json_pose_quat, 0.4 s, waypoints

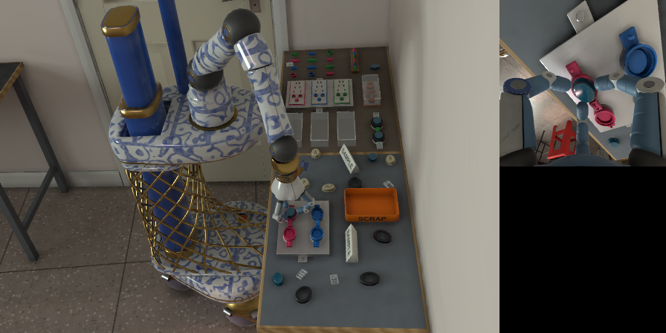R 320 -335 786, 0 2 -100, 51 -86 -1, 37, tips 0 -26 132, 24 12 132, -23 13 131. Base. Camera 453 -1505 2035, -14 73 -67, 99 10 -11
{"arm": {"position": [0.320, -0.335, 0.786], "rotation": [0.008, -0.965, -0.262, -0.002], "gripper": 0.037, "thumb": [0.000, -0.026, 0.132], "index": [0.024, 0.012, 0.132], "middle": [-0.023, 0.013, 0.131]}, "base": [0.000, 0.000, 0.000]}

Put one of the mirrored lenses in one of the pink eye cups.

{"arm": {"position": [0.318, -0.345, 0.807], "rotation": [0.008, -0.963, -0.270, -0.002], "gripper": 0.039, "index": [0.023, 0.012, 0.133], "middle": [-0.025, 0.014, 0.133]}}
